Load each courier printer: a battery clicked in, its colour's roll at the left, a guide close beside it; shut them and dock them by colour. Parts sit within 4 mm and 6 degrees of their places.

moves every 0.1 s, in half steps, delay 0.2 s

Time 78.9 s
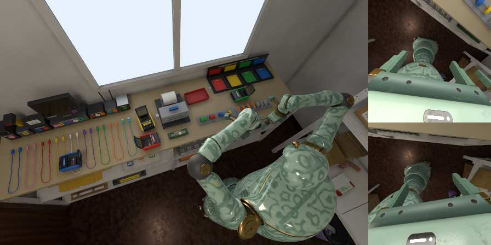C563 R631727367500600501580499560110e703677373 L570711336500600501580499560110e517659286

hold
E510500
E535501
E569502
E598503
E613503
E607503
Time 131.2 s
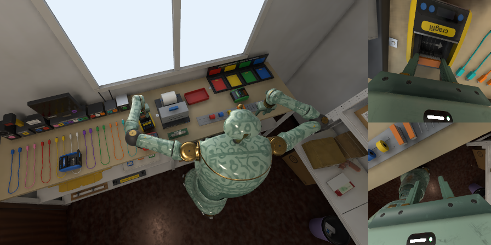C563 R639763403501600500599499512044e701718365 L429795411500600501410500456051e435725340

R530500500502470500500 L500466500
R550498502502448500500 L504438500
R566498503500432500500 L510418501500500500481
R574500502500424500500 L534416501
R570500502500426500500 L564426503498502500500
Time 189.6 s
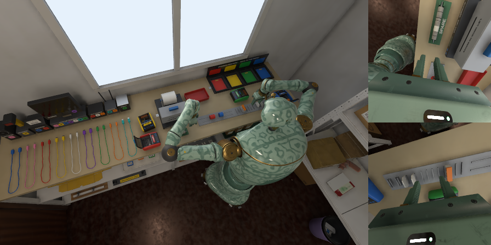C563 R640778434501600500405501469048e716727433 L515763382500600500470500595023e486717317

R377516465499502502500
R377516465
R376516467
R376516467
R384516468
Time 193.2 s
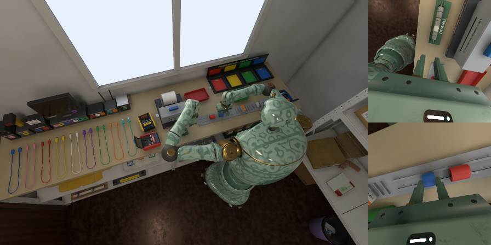C563 R579795421500600500404500472030e651736437 L515763382500600500470500595023e486717317

R510410501
R521414505
R550438515
R578464525
R603480534500498500500
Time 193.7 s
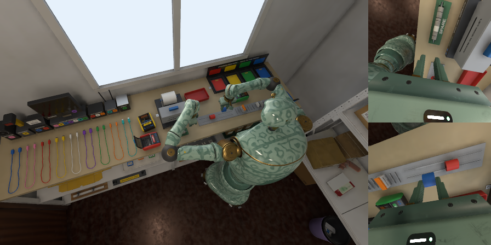C563 R581775422500600500404500472030e653721438 L515763382500600500470500595023e486717317

R615486536
R619488535
R620488538
R620488538501498498500
R620488538
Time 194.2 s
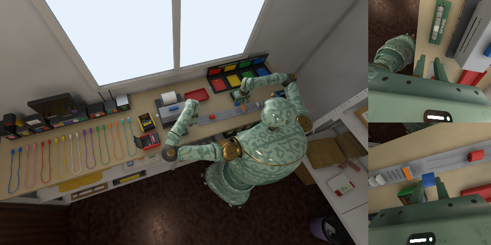C563 R608768430499600500404499471030e680718442 L515763382500600500470500595023e486717316

R618488537
R618488537499498497500
R618488537
R618488537
R620488538
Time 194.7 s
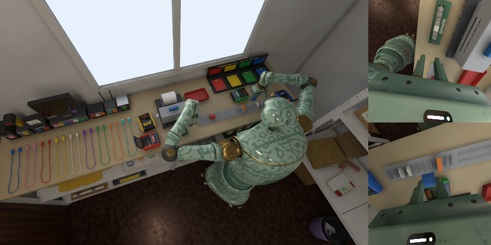C563 R639765441499600500405499470030e712719434 L515763382500600500470500595023e486717316

R620488538501498498500
R620490540
R620490540
R620490538
R620492538501498498500
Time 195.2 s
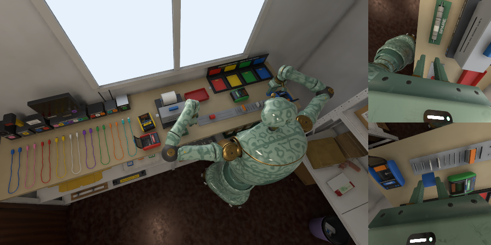C563 R671761451500600500405499469030e734722418 L515763382500600500470500595023e486717316

R620498538
R616506538
R603524534
R586546528
R567566521
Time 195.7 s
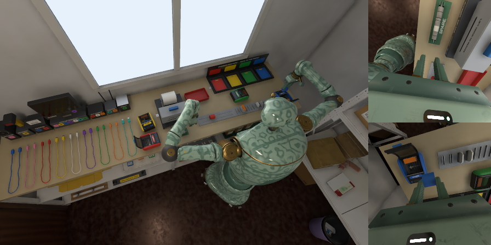C563 R702760461500600499405499468030e745725405 L515763382500600500470500595023e486717316

R550576515503498499500
R533562509
R521538505
R510518501
hold
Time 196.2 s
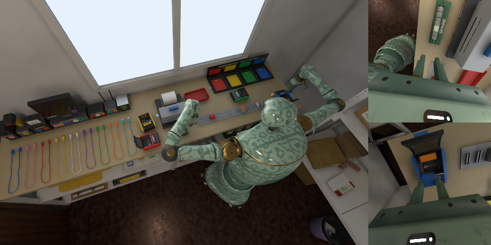C563 R718776467500600500406500467030e748727400 L515763382500600500470500595023e486717316

hold
hold
hold
R503514492
R507532486
R507550487
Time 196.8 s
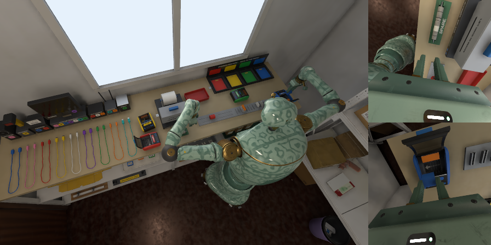C563 R719778467500600501406501467030e748727399 L515763382500600500470500595023e486717317

R505562493499502502500
R501558498
R500546500
R501530498
R501518498
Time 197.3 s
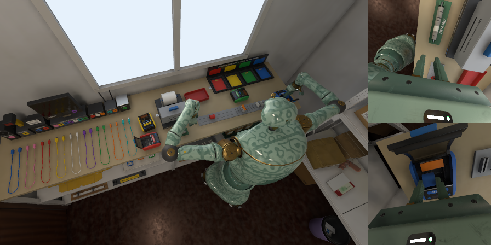C563 R720793465500600500405500467030e749728398 L515763382500600500470500595023e486717317

R500508500
hold
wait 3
R501500498500500500510
R501500498500500500503
R500492500
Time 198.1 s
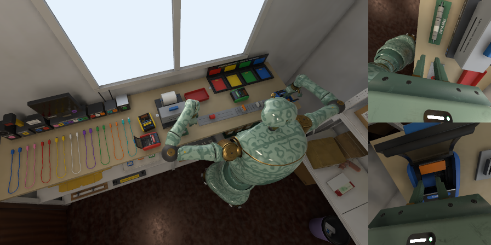C563 R721796465500600500405500467030e748729398 L515763382500600500470500595023e486717317

R500476500
R498450499
R497424497
R482422492500500500491
R458442486
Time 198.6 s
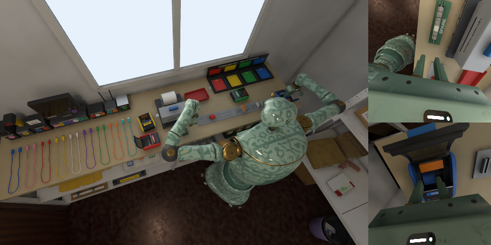C563 R720791465500600500405500467033e749728397 L515763382500600500470500595023e486717317

R428468475
R398490464
R381502458498502499500
R374506454e475502548
R374506454500502500500e463500557
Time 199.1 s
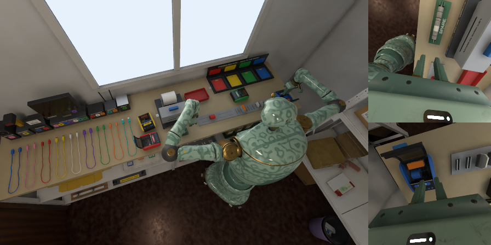C563 R706778460500600501405500468024e748727399 L515763382500600500470500595023e486717317

R373504456e457500563
R380510456
R389516459497502501500
R409520468
R443520480
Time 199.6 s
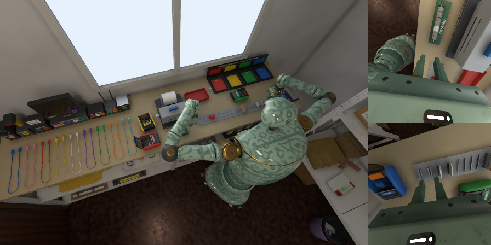C563 R672780448501600501405501469024e737728415 L515763382500600500470500595023e486717317

R474514489
R491506495
hold
hold
hold
